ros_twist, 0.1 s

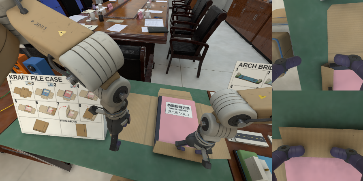R 302 -173 27, 0 1 -100, -2 100 1, 40, tips 0 -28 130, 0 28 131. L 259 104 159, -1 -2 -100, 100 -1 -1, 52, tips 0 34 133, 0 -34 133. Base. Head 13 46. Camera 101 17 566, 68 15 -72, 22 -98 0

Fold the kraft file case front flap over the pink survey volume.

right_twist: {linear: {x: -0.048, y: -0.011, z: 0.034}, angular: {x: 0.00, y: 0.00, z: 0.00}}
right_gripper: {position: 0.041}
right_thumb: {thumb_x: 0.000, thumb_y: 0.000, thumb_z: 0.000}
right_index: {index_x: 0.000, index_y: 0.000, index_z: 0.000}
left_twist: {linear: {x: 0.000, y: 0.000, z: 0.000}, angular: {x: 0.00, y: 0.00, z: 0.00}}
left_gripper: {position: 0.052}
left_thumb: {thumb_x: 0.000, thumb_y: 0.000, thumb_z: 0.000}
left_index: {index_x: 0.000, index_y: 0.000, index_z: 0.000}
cmd_vel: {linear: {x: 0.000, y: 0.000}, angular: {z: 0.00}}
head: {pan: 0.00, tilt: 0.00}
